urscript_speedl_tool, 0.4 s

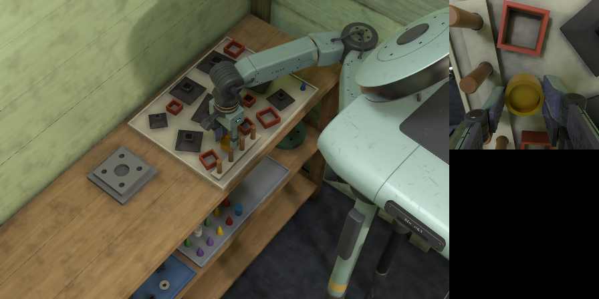R -5 1442 1077, -1 100 0, -68 0 74, 39. Base. Camera 2247, -1 81 58, 100 1 0

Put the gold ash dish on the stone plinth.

speedl(in_tool([0.081, 0.040, -0.132, -0.01, 0.00, -0.04]), a=5)
rq_move(193)
set_base([0.000, 0.000, 0.000])
